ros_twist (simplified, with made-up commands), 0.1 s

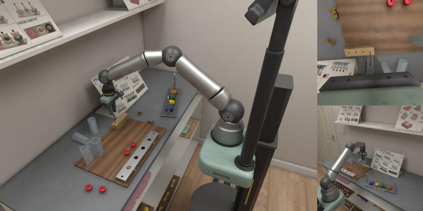R 670 109 957, 0 0 -100, -1 100 0, 20. Camera -29 874 1671, 38 -73 -57, -90 -43 -5

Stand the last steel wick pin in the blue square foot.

twist: {linear: {x: 0.000, y: 0.000, z: 0.000}, angular: {x: 0.00, y: 0.00, z: 0.00}}
gripper: {position: 0.002}
